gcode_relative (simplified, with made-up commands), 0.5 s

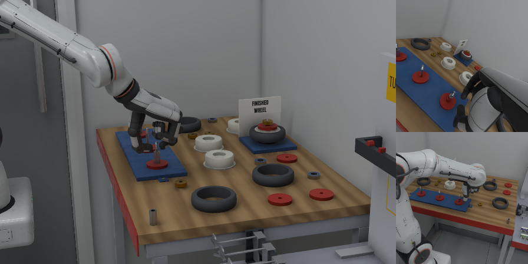R 505 -81 65, 2 14 -99, 98 20 4, 7, tips 24 46 155, 25 85 157, 9 64 89, -15 61 80, -31 59 72. Base. Camera 220 -1579 590, 24 92 -30, 97 -26 -2

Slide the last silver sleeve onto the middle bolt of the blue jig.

G91 G1 X-23.6 Y-109.7 Z-0.2 A0.3 B1.0 C-0.1 S13.9
M100 (thumb) -0.1 -1.5 0.0
M100 (index) 0.0 1.7 -0.3
M100 (middle) 0.0 -1.4 12.9
M100 (ring) 0.2 -4.0 9.7
M100 (little) 1.4 -3.4 9.1
